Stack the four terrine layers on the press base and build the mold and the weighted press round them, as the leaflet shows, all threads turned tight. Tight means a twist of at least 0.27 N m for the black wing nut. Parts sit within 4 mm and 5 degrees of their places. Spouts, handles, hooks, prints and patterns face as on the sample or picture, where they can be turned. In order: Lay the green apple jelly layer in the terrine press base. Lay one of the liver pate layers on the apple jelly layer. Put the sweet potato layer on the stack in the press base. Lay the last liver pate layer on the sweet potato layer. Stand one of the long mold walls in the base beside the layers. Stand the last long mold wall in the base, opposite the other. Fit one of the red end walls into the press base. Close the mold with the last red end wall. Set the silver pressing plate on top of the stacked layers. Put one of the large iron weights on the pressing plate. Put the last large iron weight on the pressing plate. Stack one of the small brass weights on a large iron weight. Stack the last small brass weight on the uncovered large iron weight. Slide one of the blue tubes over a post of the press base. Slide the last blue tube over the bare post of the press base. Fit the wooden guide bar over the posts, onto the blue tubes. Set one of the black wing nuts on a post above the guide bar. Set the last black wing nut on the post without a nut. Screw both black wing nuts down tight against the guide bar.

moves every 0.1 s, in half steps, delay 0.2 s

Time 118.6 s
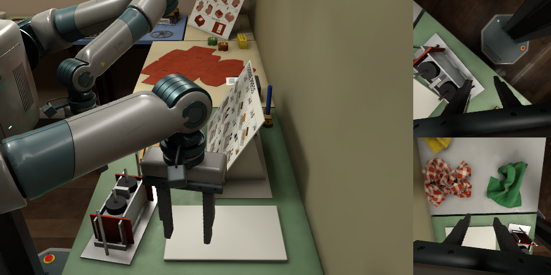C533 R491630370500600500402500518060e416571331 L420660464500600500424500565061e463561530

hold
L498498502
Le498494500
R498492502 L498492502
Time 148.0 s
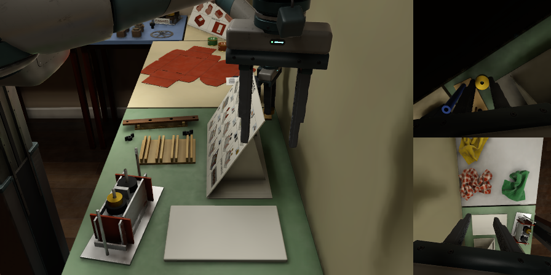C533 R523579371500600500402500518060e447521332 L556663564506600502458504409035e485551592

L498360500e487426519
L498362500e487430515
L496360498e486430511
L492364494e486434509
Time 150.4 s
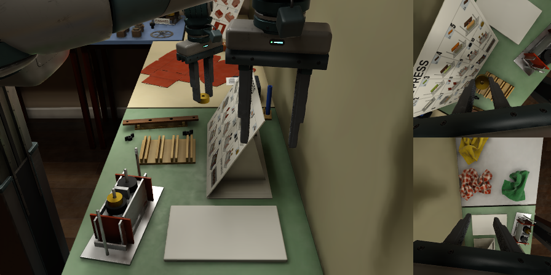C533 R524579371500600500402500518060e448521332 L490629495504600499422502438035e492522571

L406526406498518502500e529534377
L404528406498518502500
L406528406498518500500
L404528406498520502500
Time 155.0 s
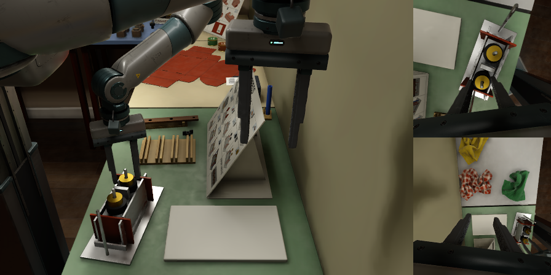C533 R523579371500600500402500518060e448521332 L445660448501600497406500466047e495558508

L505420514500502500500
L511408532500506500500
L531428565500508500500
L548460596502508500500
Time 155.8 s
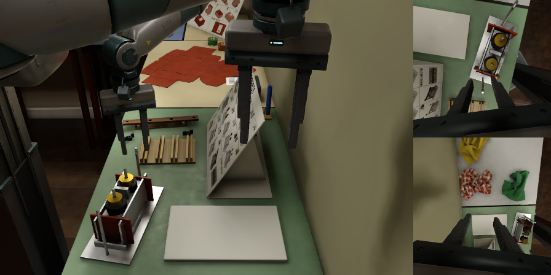C533 R524579371500600500402500518060e448521332 L455645468501600497404500473042e500542531

L561494626502508500500
L561496626502508500500e474462647
L563494627502508500500e464460646
L563496625500510500500e452478652
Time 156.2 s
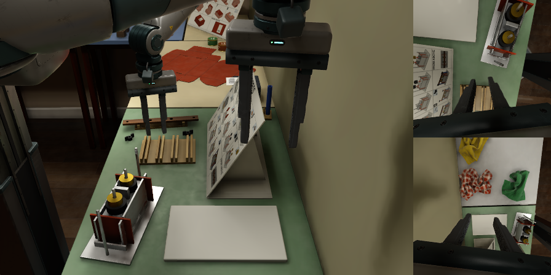C533 R523579371500600500402500518060e448521332 L465644486501600497403500477033e498536557

L563494625500510500500e441498659
L563496627502510500500e431518659
L563496627502508500500e422520649
L563496625502508500500e416526640
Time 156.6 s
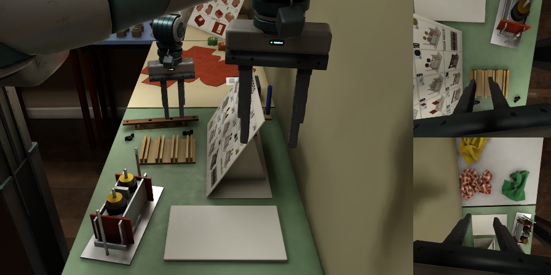C533 R523579371500600500402500518060e448521332 L476643507500600497401500483033e488534585

L563496625502508498500e417514618
L563494625502510498500
L563496625502510498500e422506587
L563496623502510500500e423518579
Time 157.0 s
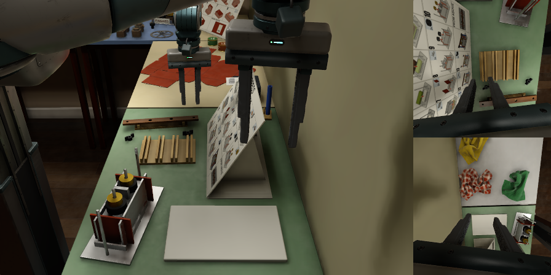C533 R523579371500600500402500518060e448521332 L488643529500600498401500488033e474536607

L563496623502510500500e429514569
L563496625502510500500
L565496625502510498500
L569500621502510498500
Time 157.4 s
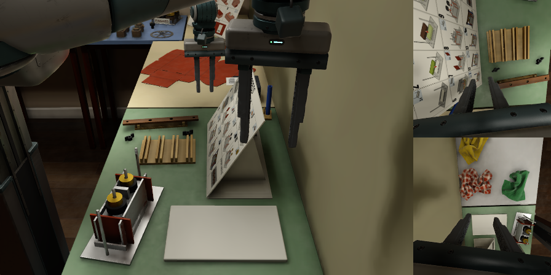C533 R523579371500600500402500518060e448521332 L499642550500600498400500494033e461538620

L579508613502510498500
L588518600502510500500
L598530586502508500500e531514477
L599538572502508498500e549520464
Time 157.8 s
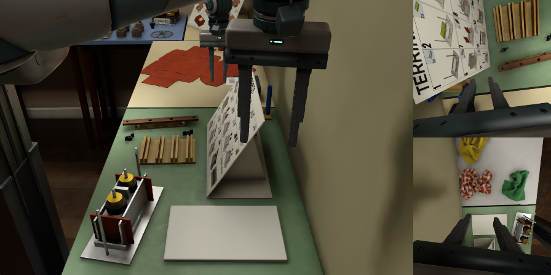C533 R523579371500600500402500518060e448521332 L512643571500600499400500500033e455540624

L580542551502506498500
L553540530
L523528513502502498500
L506514506
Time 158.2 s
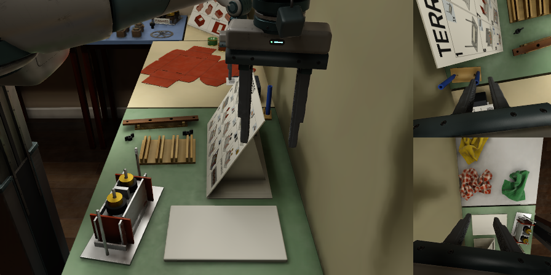C533 R524579371500600500402500518060e448521332 L527650583499600499400499504033e462543619

hold
hold
hold
hold
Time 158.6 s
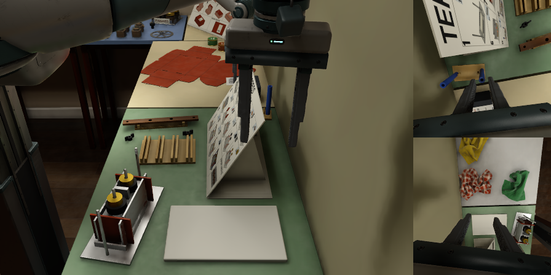C533 R523579371500600500402500518060e448521332 L529653584500600500400500504033e462544619

hold
L498498496
hold
hold
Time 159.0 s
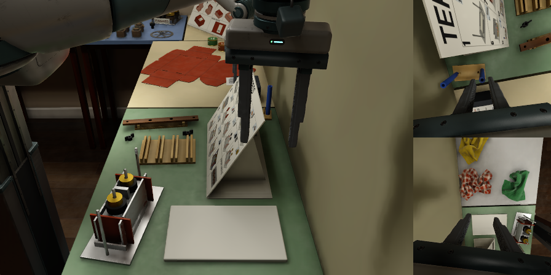C533 R524579371500600500402500518060e448521332 L530653584500600500400500504033e462544619

L498498498
L498498498
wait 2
L498528500
L496552500
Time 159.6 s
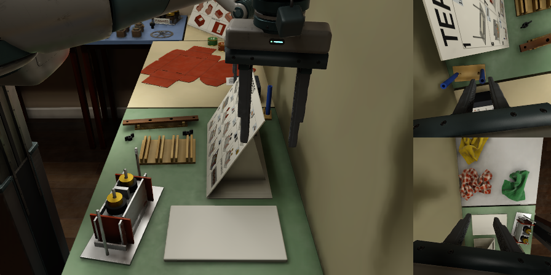C533 R524579371500600500402500518060e448521332 L530653583500600500400500504033e463544618

L496556500
L498534500
L498514500
hold
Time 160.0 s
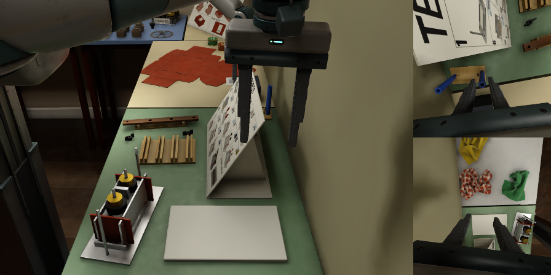C533 R524579371500600500402500518060e448521332 L530661583500600500400500504033e464549617

hold
hold
L498498500500502500479
hold
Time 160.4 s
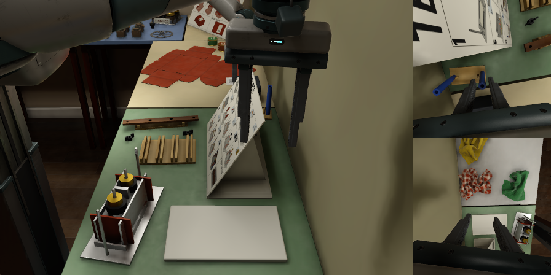C533 R523579371500600500402500518060e448521332 L529661583500600500400500504033e464549617

hold
hold
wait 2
L498478500e504488498
L496454498e496472504
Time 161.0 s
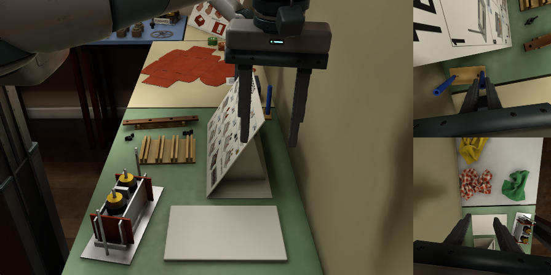C533 R523579371500600500402500518060e448521332 L530661584500600500400500505017e464549617

L484424493500506500500
L467404487500514500500
L445398478500526500500
L429398469500534500500
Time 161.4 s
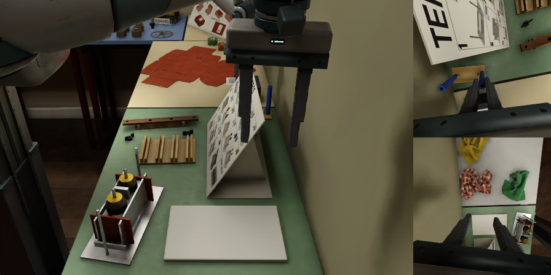C533 R524579371500600500402500518060e448521332 L527649582501600500401501510017e461543620

L416406456500538502500e459460528
L414416446500538502500e465460522
L421434437500538502500
L429452431500538502500
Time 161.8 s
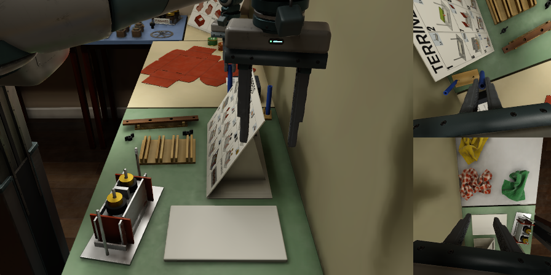C533 R523579371500600500402500518060e448521332 L513633575501600500405501531017e453536626

L434468419500540502500
L434478407500542502500
L432482397500544502500
L427484391498544502500e549484464
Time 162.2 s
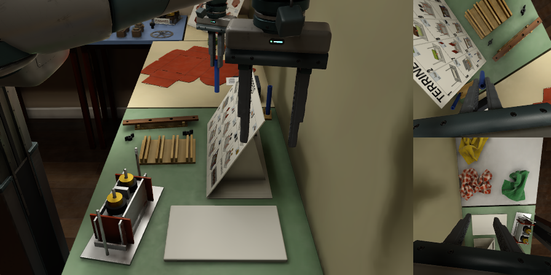C533 R523579371500600500402500518060e448521332 L502628561501600500415500553017e453533625

L425486387498544502500e558482453
L425486385498542500500e566482443
L427488387500542500500e575484429
L427486387500542500500
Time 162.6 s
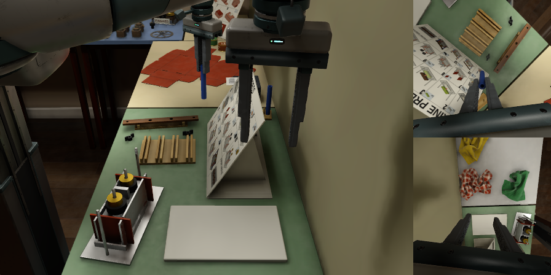C533 R523579371500600500402500518060e448521332 L490626541501600500432500573017e462530618

L427486387498542502500
L427486387498542502500
L425488387498542502500
L425488387498544500500e581486374
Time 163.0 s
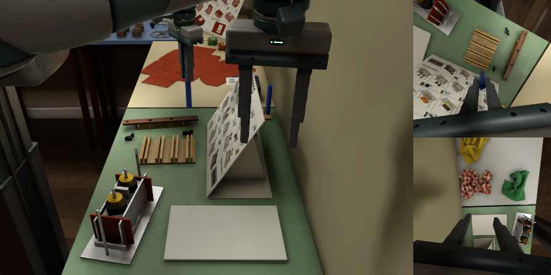C533 R524579371500600500402500518060e448521332 L480624524500600500449500586017e475527604

L425486387498544500500
L427486387500542500500
L427486387500542502500
L427486387500542502500
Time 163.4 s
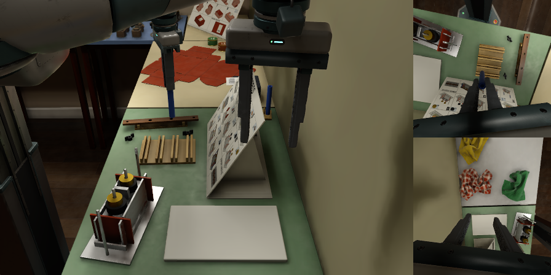C533 R523579371500600500402500518060e448521332 L467622505501600500473500596017e489525580

L425486389498542502500
L425488389498542500500
L427488391498542500500
L432490399498540500500
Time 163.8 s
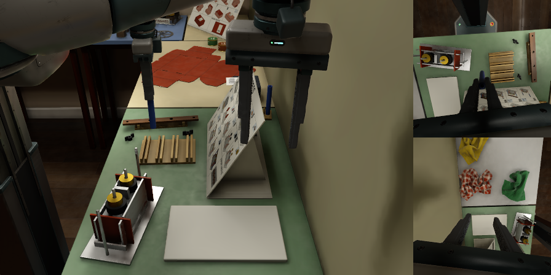C533 R524579371500600500402500518060e448521332 L455620485500600501498499600017e497523552

L449502424498530502500
L466514455498518502500
L485516483e501512476
hold
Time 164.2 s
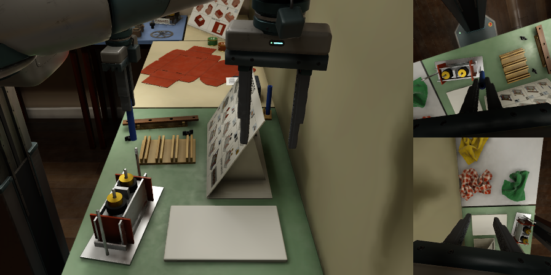C533 R523579370500600500402500518060e448521332 L445620469500600500518500598017e498524530

hold
hold
hold
hold
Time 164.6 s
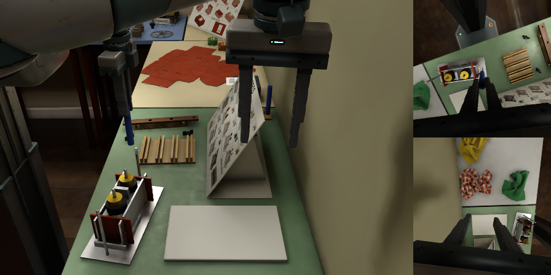C533 R524579371500600500402500518060e448521332 L446621470499600500518500598017e498525529

hold
L496500504
L496500506
hold
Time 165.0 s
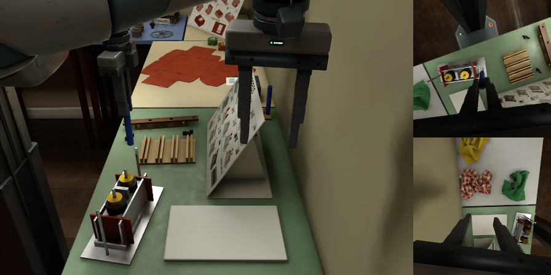C533 R523579371500600500402500518060e448521332 L445621469500600500518500598017e498525529

hold
hold
L504498502
L512500501
L516502499
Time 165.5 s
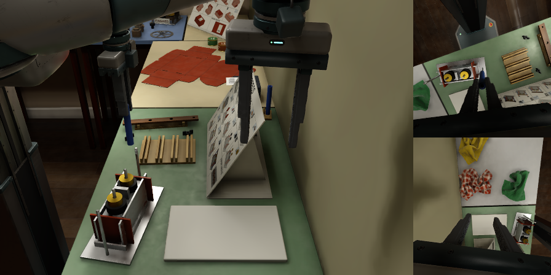C533 R523579371500600500402500518060e448521332 L446621469500600500519500598017e498525529

L514508499
L508518500
L502526502
L498522502
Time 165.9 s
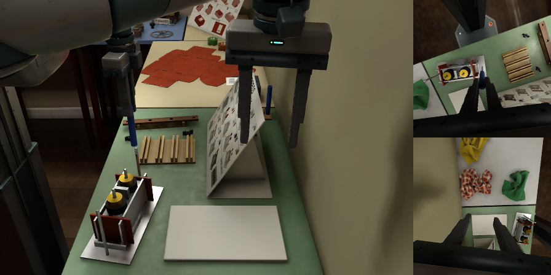C533 R523579371500600500402500518060e448521332 L448623469499600500518500598017e498526531

hold
hold
hold
L496506498504500498500
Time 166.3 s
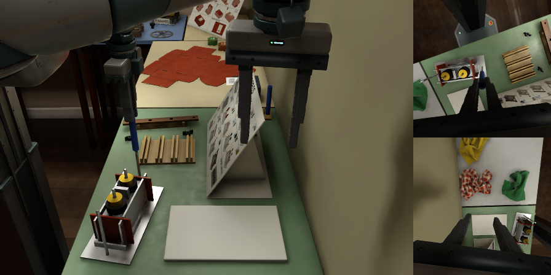C533 R523579371500600500402500518060e448521332 L448625469500600500518500598017e499528530

L496514492506500498500
L496524492
L496528496
L498532504496500502500
L498534510492500502500
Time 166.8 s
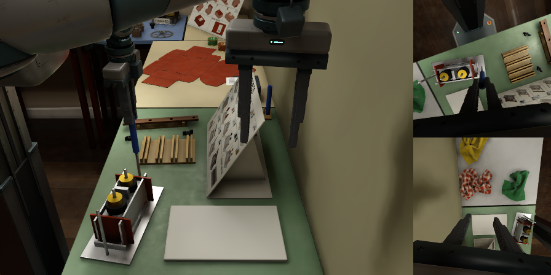C533 R523579371500600500402500518060e448521332 L448628468501600504518496598017e499530525

L498540510492500502500
L498550508
L498568504
L498586502
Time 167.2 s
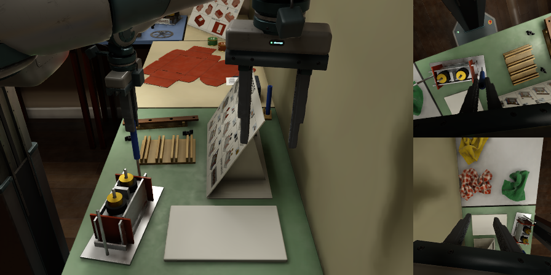C533 R523579371500600500402500518060e448521332 L448635469500600500518500598017e500537528

L496596502
L496596502
L498582504
L498564504
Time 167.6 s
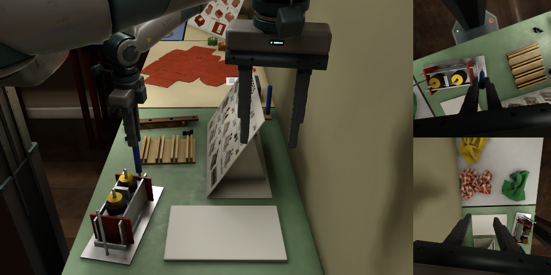C533 R523579371500600500402500518060e448521332 L448649469500600501518499598017e499550527

L498540502
L498522502
L496510502
L496504502500500500513
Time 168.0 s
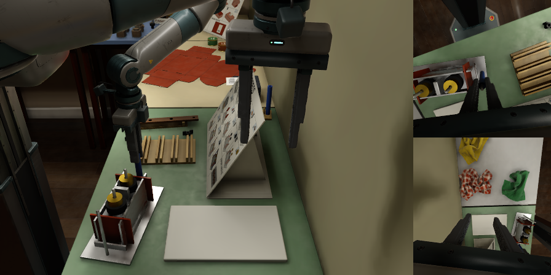C533 R523579371500600500402500518060e448521332 L448661469500600500518500598017e499558527

hold
L498498502
hold
hold
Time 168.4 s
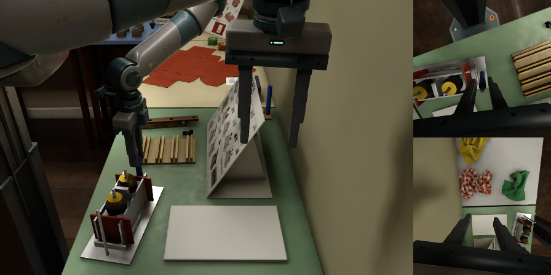C533 R523579371500600500402500518060e448521332 L448661469500600500518500598030e499559527

hold
L498478502
L498454502500498500500
L500422504500490500500
L502408510500478502500
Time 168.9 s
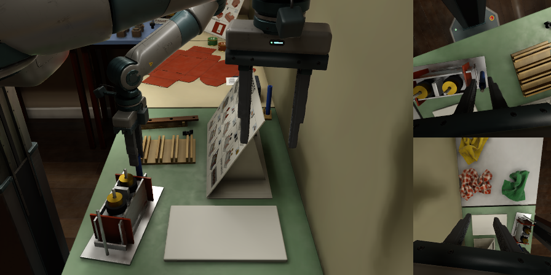C533 R524579371500600500402500518060e448521332 L448658469500600500518500598030e499556527

L513420527498468502500
L528446549498462502500
L543470570496456502500
L552482582496454504503
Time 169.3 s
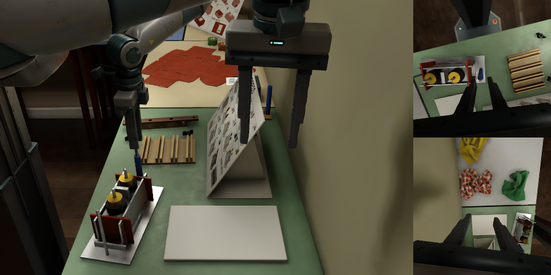C533 R523579371500600500402500518060e448521332 L451645473499600499502501600030e500546535

L556488590496454504500
L556490590496454502500
L556490590496454502500
L556488588496452502500
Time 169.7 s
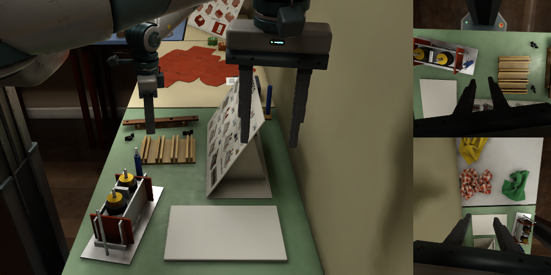C533 R524579371500600500402500518060e448521332 L460642487497600496475503597033e498544559

L558488590496454502500
L558488590496454502500e445478622
L558488590496454502500e441478615
L558488590496452502500e437482607
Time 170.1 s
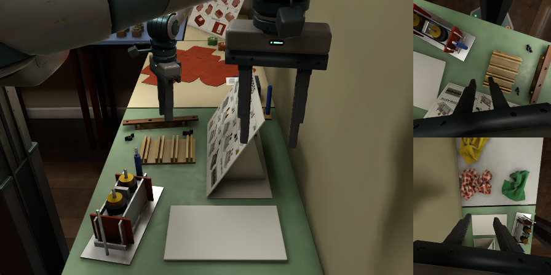C533 R523579371500600500402500518060e448521332 L470641502497600493449505586033e490541583

L558490590496454502500e432490603
L558490590496454502500
L558488588496454502500
L558488588498454502500
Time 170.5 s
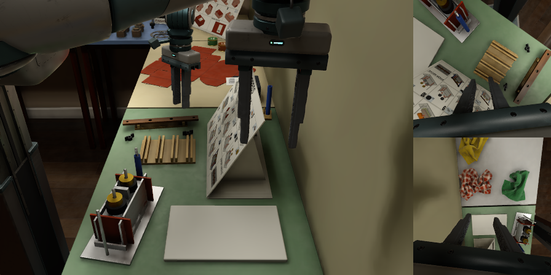C533 R523579371500600500402500518060e448521332 L482639519498599489425506566033e478539602

L560488590498454502500
L560488590498454502500
L558488590496452502500
L558488588496452502500
